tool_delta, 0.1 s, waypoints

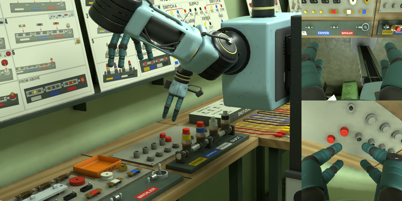R 47 485 1817, -34 94 4, -14 -1 -99, 33, tips 18 -24 131, 19 25 131, -19 24 131, -19 -25 131. L -66 208 1403, 0 100 0, 60 0 80, 112, tips 19 66 131, 19 -66 131, -19 -66 131, -19 66 131. Base. Camera 597, -1 23 97, 100 5 0

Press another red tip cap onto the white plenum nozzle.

R495481555502502505501t500500500i500500500m500500500r500500500 L500499500 B500500500
